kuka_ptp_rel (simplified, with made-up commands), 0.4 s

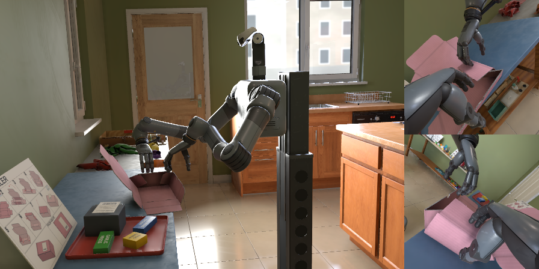R joints 35 23 -15 80 81 -91 -69, 575 -91 887, -4 24 -97, -14 96 24, 61, tips 17 8 123, 27 85 124, 6 86 125, -16 85 121. L joints 31 42 -63 133 14 -87 69, 433 16 913, -4 -1 -100, -97 22 3, 70, tips 17 -3 125, 27 -89 125, 6 -91 124, -17 -91 121. Torso joints 679. Base. Camera 486 1763 1351, -9 -98 -16, -99 10 -4

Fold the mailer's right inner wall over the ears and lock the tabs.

R: GRIP(60.3)
R: SET_middle({middle_x 0.0, middle_y -1.0, middle_z -0.4})
L: PTP_REL {A1 -2.17, A2 -2.65, A3 -8.39, A4 -4.72, A5 -23.70, A6 10.72, A7 5.16}
L: GRIP(54.4)
L: SET_thumb({thumb_x 0.0, thumb_y -8.6, thumb_z 0.5})
L: SET_index({index_x -0.4, index_y 3.9, index_z -0.1})
L: SET_middle({middle_x 0.0, middle_y 4.3, middle_z 0.1})
L: SET_ring({ring_x 0.4, ring_y 7.4, ring_z 0.0})
